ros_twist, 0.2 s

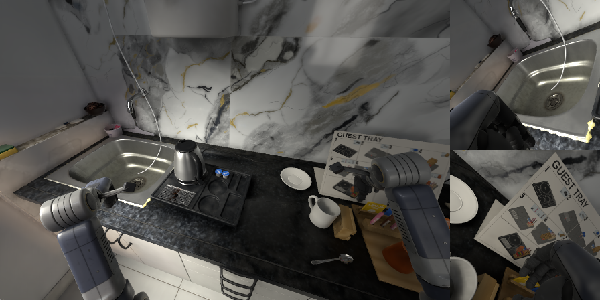R 460 -435 1033, -9 -20 -97, 89 -45 1, 19, tips 15 37 125, 21 77 125, 4 66 125, -13 80 121, -28 75 109. L 442 394 1006, 21 13 -97, -83 -50 -25, 0, tips 21 -44 80, 17 -48 125, 6 -44 74, -10 -40 66, -22 -39 60. Base. Camera 120 2 1473, 80 2 -61, 3 -100 0

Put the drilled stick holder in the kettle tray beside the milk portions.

right_twist: {linear: {x: 0.000, y: 0.000, z: 0.000}, angular: {x: 0.00, y: 0.00, z: 0.00}}
right_gripper: {position: 0.011}
right_thumb: {thumb_x: 0.000, thumb_y: 0.018, thumb_z: 0.000}
right_index: {index_x: 0.000, index_y: -0.015, index_z: 0.000}
right_middle: {middle_x: 0.000, middle_y: -0.016, middle_z: 0.000}
right_ring: {ring_x: 0.001, ring_y: -0.016, ring_z: 0.000}
right_little: {little_x: 0.000, little_y: -0.017, little_z: 0.000}
left_twist: {linear: {x: 0.000, y: 0.000, z: 0.000}, angular: {x: 0.00, y: 0.00, z: 0.00}}
left_gripper: {position: 0.000}
left_thumb: {thumb_x: 0.000, thumb_y: 0.000, thumb_z: 0.000}
left_index: {index_x: 0.000, index_y: 0.000, index_z: 0.000}
left_middle: {middle_x: 0.000, middle_y: 0.000, middle_z: 0.000}
left_ring: {ring_x: 0.000, ring_y: 0.000, ring_z: 0.000}
left_little: {little_x: 0.000, little_y: 0.000, little_z: 0.000}
cmd_vel: {linear: {x: 0.000, y: 0.000}, angular: {z: 0.00}}
